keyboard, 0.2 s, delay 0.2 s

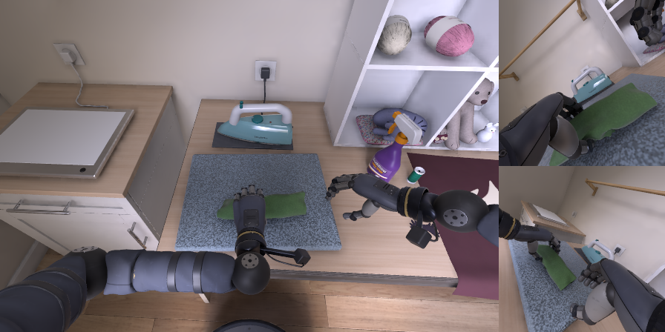R 220 504 297, -37 92 13, -58 -34 74, 43, tips 14 18 124, 21 76 125, 4 76 125, -13 77 122, -27 79 110. L 20 565 328, 3 82 57, 3 57 -82, 47, tips 16 -16 124, 21 -78 126, 4 -77 125, -13 -75 122, -28 -74 109. Base. Head 0 50. Camera 1368, 0 77 64, 100 0 0

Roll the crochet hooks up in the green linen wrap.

L> f2 s5 k1 x14
